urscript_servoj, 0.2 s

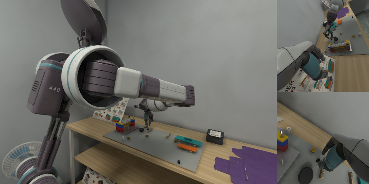R joints 98 18 -104 90 -139 61 -99, 758 110 64, 0 0 -100, 99 16 0, 14, tips 21 34 153, 23 83 155, 8 55 93. L joints 68 89 -53 104 113 -57 -43, 583 515 266, 0 1 -100, -65 76 0, 40, tips 22 -28 153, 30 -88 155, 6 -88 154. Torso joints 511. Camera -242 -659 550, 73 67 -14, 68 -73 4
servoj([1.7092, 0.3091, -1.8237, 1.5636, -2.4281, 1.0722, -1.7203]) # right
rq_move(224) # right
set_thumb([0.021, 0.034, 0.153]) # right
set_index([0.023, 0.083, 0.155]) # right
set_middle([0.008, 0.055, 0.093]) # right
servoj([1.1948, 1.5571, -0.9322, 1.8072, 1.9683, -1.0023, -0.7562]) # left
rq_move(170) # left
set_thumb([0.022, -0.028, 0.153]) # left
set_index([0.030, -0.088, 0.155]) # left
set_middle([0.006, -0.088, 0.154]) # left
set_torso([0.511])

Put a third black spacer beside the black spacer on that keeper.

servoj([1.7008, 0.3082, -1.8282, 1.5589, -2.4405, 1.0667, -1.7145]) # right
rq_move(225) # right
set_index([0.023, 0.082, 0.155]) # right
set_middle([0.009, 0.054, 0.093]) # right
servoj([1.1949, 1.5572, -0.9322, 1.8082, 1.9672, -1.0026, -0.7548]) # left
rq_move(169) # left
